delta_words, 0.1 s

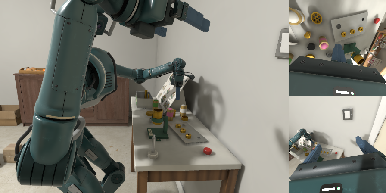R 75 -45 405, 80 21 57, 59 -5 -81, 110. L 207 273 994, -2 93 -36, -14 -36 -92, 0. Base. Camera 1208, 1 26 96, 100 -4 0

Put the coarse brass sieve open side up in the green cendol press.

R right 0 L right 25 down 40 away 19 tipaway 10 ccw 16 tipleft 4 open 1 B500500500
